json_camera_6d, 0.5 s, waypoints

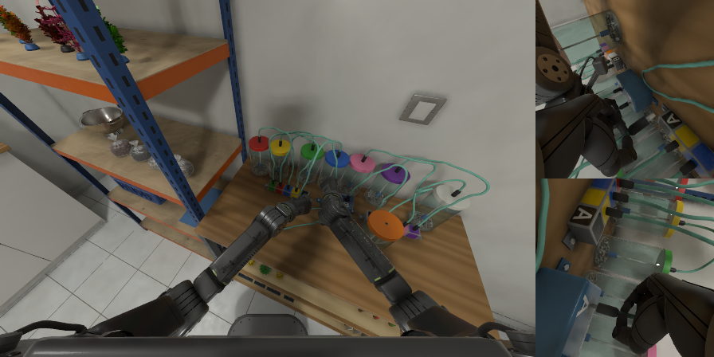R 273 36 726, 72 -5 69, -51 -72 47, 0, tips 15 31 91, 16 44 92, 5 38 52, -8 36 47, -18 36 43. L 121 75 675, 9 -43 90, -99 -17 2, 0, tips 15 -30 90, 16 -44 92, 5 -38 53, -9 -36 47, -18 -35 43. Base. Head 0 49. Camera 672, 0 -66 -75
{"right": {"position": [0.273, 0.036, 0.726], "rotation": [-0.476, 0.691, 0.544, -0.507, -0.721, 0.473], "gripper": 0.000, "thumb": [0.015, 0.031, 0.091], "index": [0.016, 0.044, 0.092], "middle": [0.005, 0.038, 0.052], "ring": [-0.008, 0.036, 0.047], "little": [-0.018, 0.036, 0.043]}, "left": {"position": [0.121, 0.075, 0.675], "rotation": [-0.143, 0.887, 0.439, -0.985, -0.170, 0.022], "gripper": 0.000, "thumb": [0.015, -0.030, 0.090], "index": [0.016, -0.044, 0.092], "middle": [0.005, -0.038, 0.053], "ring": [-0.009, -0.036, 0.047], "little": [-0.018, -0.035, 0.043]}, "base": [0.000, 0.000, 0.000], "head": [-0.001, 0.849]}

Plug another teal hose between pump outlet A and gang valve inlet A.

{"right": {"position": [0.274, 0.040, 0.731], "rotation": [-0.477, 0.693, 0.542, -0.506, -0.720, 0.475], "gripper": 0.000, "thumb": [0.020, 0.058, 0.067], "index": [0.023, 0.018, 0.065], "middle": [0.005, 0.038, 0.052], "ring": [-0.008, 0.037, 0.047], "little": [-0.018, 0.035, 0.043]}, "left": {"position": [0.122, 0.075, 0.676], "rotation": [-0.144, 0.887, 0.438, -0.985, -0.170, 0.022], "gripper": 0.000, "thumb": [0.019, -0.054, 0.072], "index": [0.022, -0.021, 0.071], "middle": [0.005, -0.037, 0.053], "ring": [-0.009, -0.036, 0.047], "little": [-0.018, -0.036, 0.043]}, "base": [0.000, 0.000, 0.000], "head": [0.001, 0.848]}
